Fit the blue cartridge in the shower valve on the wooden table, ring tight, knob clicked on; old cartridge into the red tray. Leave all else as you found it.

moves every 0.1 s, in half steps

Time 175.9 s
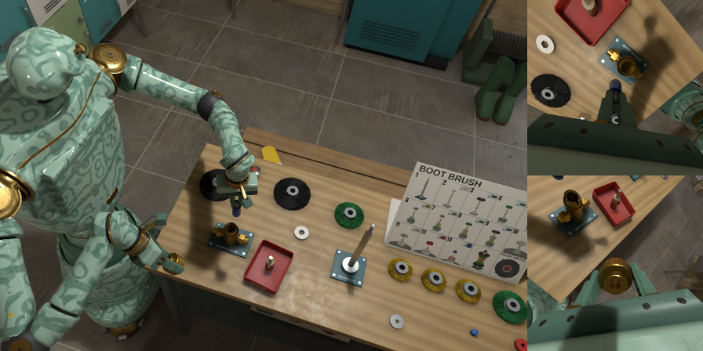C555 R459764360557582494555456429052e390736303 L494766408499600501401499490010e474730474

L477498441
hold
hold
hold
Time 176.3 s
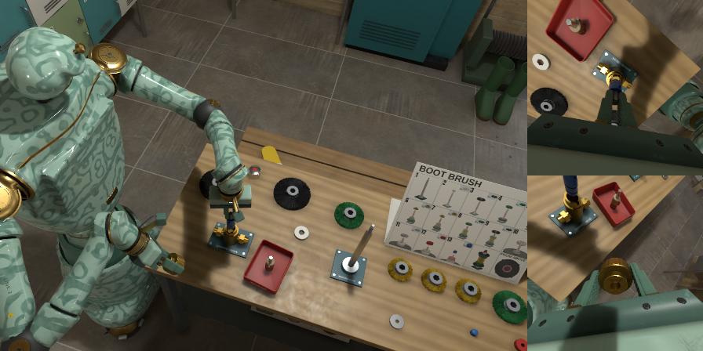C555 R459764360557582494555456429052e390736303 L492766400500600500400500494010e472730468

L496512499503500485500
L493524500504500472500
L493520500503500478500
L497510501
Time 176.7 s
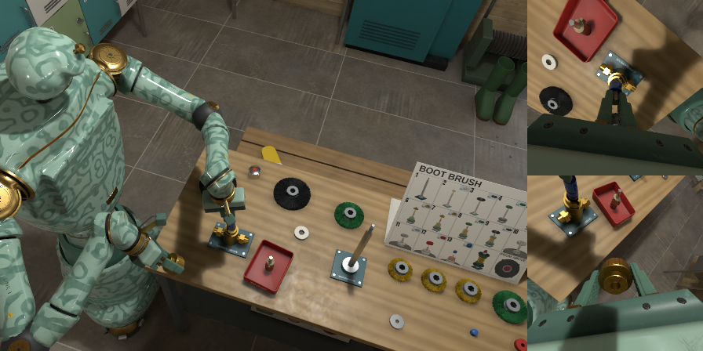C555 R459764360557582494555456429052e390736303 L491769400513599502401513494010e471734468

L494504501
L492502502499500502500
L497502501499500509500
L504502501499500516500
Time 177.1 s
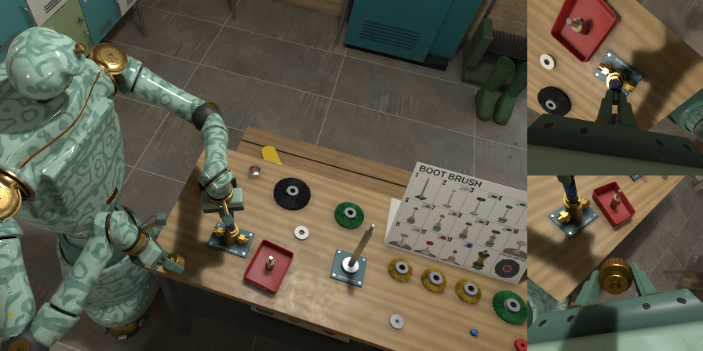C555 R459763360557582494555456429052e390736303 L490770400511599501401511494010e471734468

L507504500499500519500
L504504501499500516500
L502500501498500511500
L500500500
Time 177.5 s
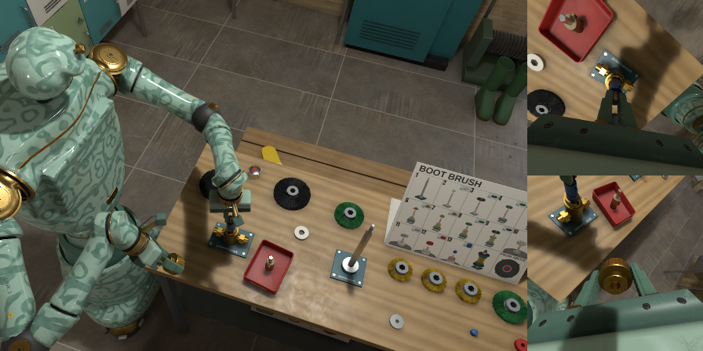C555 R459764360557582494555456429052e390736303 L491771400500600501400500494010e471734467

hold
hold
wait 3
L498496499
hold
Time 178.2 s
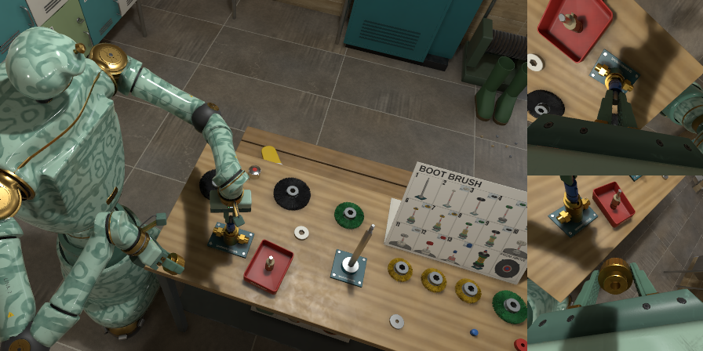C555 R459764360557582494555456429052e390736303 L491771400499600500400500494010e471734467

L498498499500500500500
hold
hold
L498520499500486500500
